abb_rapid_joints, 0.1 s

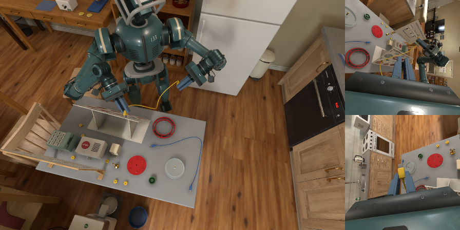R joints 66 42 -34 121 -124 94 82, 517 -171 455, 73 26 -63, -21 -80 -57, 15. L joints 70 40 -32 100 -75 81 41, 481 105 500, 18 -84 -51, -36 -54 76, 7. Torso joints 489. Base. Camera 955 -98 1151, -45 17 -88, 28 96 4
T_ROB_R: MoveAbsJ [65.9,41.8,-33.9,120.6,-124.1,93.9,82.4], vmax, fine, tool0;
T_ROB_R: g_MoveTo 14.9;
T_ROB_L: MoveAbsJ [70.0,40.5,-32.2,100.1,-74.6,81.2,40.7], vmax, fine, tool0;
T_ROB_L: g_MoveTo 6.9;
Set_torso [488.7];
Set_base [0.0,0.0,0.0];

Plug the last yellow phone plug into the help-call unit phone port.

T_ROB_R: g_MoveTo 0.0;
T_ROB_L: g_MoveTo 0.0;
